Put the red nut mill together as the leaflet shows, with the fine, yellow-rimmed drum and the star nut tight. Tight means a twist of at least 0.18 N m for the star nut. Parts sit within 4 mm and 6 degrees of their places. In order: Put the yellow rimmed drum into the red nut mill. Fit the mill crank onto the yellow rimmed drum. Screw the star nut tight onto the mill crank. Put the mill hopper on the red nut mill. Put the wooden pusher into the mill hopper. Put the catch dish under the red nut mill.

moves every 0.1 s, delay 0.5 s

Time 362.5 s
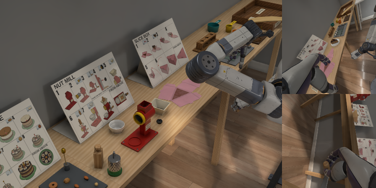C533 R641801676484582555404500472014t515532624i523564626m506560625r490543556l478542551e731718697 L609691617500600500516500401075t515498625i524409625m506408626r490460566l479461559e552655535

B501568499
B501567499
B501564499
B501561499
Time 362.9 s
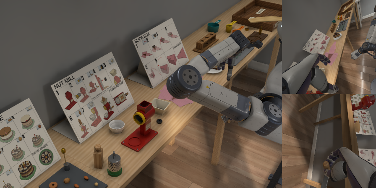C533 R622801650484582555404500472014t515532624i523564626m506560625r490543556l478542551e712718671 L590691591500600500516500401075t515498625i524409625m506408626r490460566l479461559e533655510

B501558500
B501555500
B500549500
R501500500 B500545499
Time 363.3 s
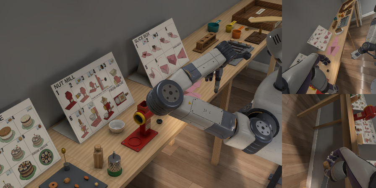C533 R604801626484582555404500472014t515532624i523564626m506560625r490543556l478542551e695718646 L572692567500600500516500401075t515498625i524409625m506408626r490460566l479461559e515655485

B501540499
B501536499
B500531500
B500526500
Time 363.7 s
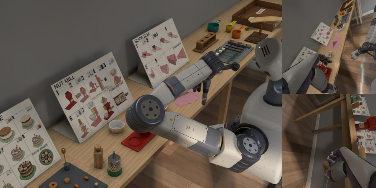C533 R589801606484582555404500472014t515532624i523564626m506560625r490543556l478542551e679718626 L557691546500600500516500401075t515498625i524409625m506408626r490460566l479461559e500655465

B500520500
B500514500
B501509500
hold
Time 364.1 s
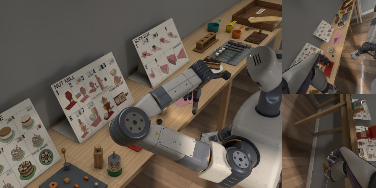C533 R578801591484582555404500472014t515532624i523564626m506560625r490543556l478542551e669718611 L546691532500600500515500401075t515498625i524409625m506408626r490460566l479461559e489655451

Rt501521492i499486495
hold
hold
hold
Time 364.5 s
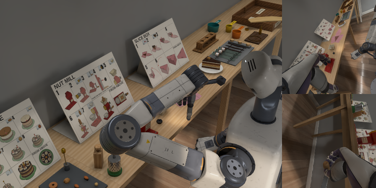C533 R573801583484582555404500472014t515532624i523564626m506560625r490543556l478542551e663718603 L541691524500600500515500401075t515498625i524409625m506408626r490460566l479461559e483655443

R500498501 L499501500500499499500t500501500i500498500m500498500
R502489505498501498500 L497502501498495495500
R504477509495503497500 L494504503497490490500
R505465515492506495500 L486510508495483483500
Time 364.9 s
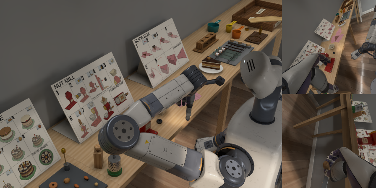C533 R573801583484582555404500472014t515532624i524563625m506560625r490543556l478542551e663718603 L540691524500600500515500401075t515498625i524409625m506408626r490460566l479461559e483655443

R504458519490507493500 L478517512493478478500
R501457521489508492500 L471523515492476475500
R499460521489508492500 L469525517492475475500
R498462520488509492500 L469527517492475475500
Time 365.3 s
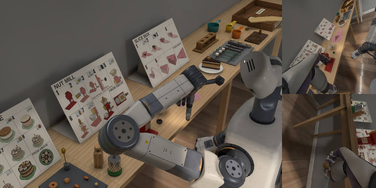C533 R573800584485583554404500473014t515532624i524563625m506560625r490543556l478542551e663716603 L540692524503600499518499402077t515499625i524407626m506407626r490460566l479461559e483655443

R496463521488509491500 L469528518492474475500e493525497
R493462523486511490500 L468529518492474475500e494525497
R489460525484513489500t503522492 L467529518492475475500e495524499
R482455530481517488500 L467530518492475475500
